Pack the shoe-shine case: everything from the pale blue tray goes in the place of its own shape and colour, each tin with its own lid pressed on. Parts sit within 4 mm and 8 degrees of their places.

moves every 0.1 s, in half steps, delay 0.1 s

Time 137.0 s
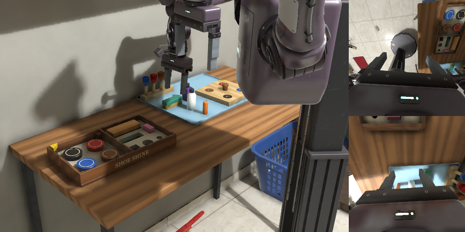C526 R504651616496600495427500568066e570565653 L513579487500600500444500583110e548510418

R562492581506500494500e566446479
R550510564e539454481
R533528541502500498500
R517528521
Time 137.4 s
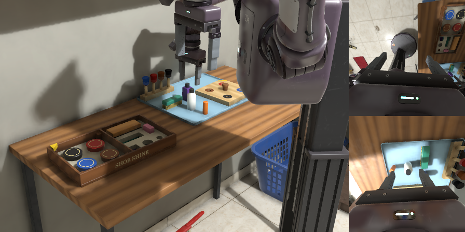C526 R518651634499600499427500568066e585554648 L513579487500600500444500583110e548510418

R506518506502500500500
R502508498
hold
hold
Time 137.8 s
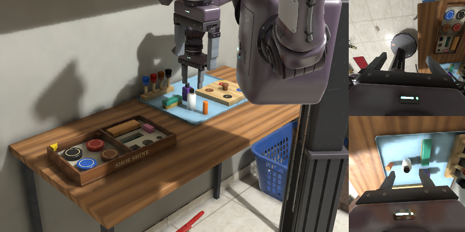C526 R519655636500600500427500568066e585554648 L513579487500600500444500583110e548510418

hold
R500498500
hold
R502502498
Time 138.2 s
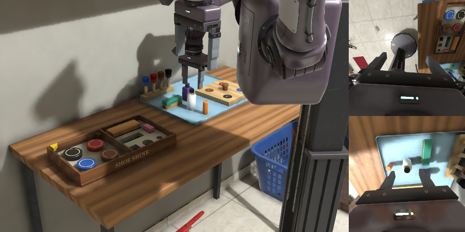C526 R519655636500600500427500568066e585554648 L513579487500600500444500583110e548510418

R502514498
R502528498500502498500
R502542498
R502548500
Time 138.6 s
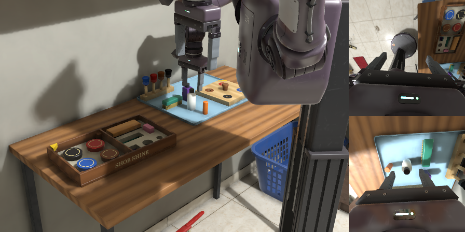C526 R519660636501600500427501569066e581555650 L513579487500600500444500583110e548510418

R502544500
R502534498
R502522496
R502512498
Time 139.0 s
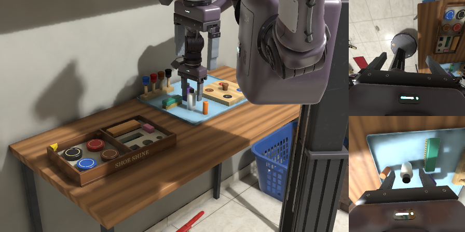C526 R519669636501600500427501569066e577556651 L513579487500600500444500583110e548510418

hold
hold
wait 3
R500498496
hold
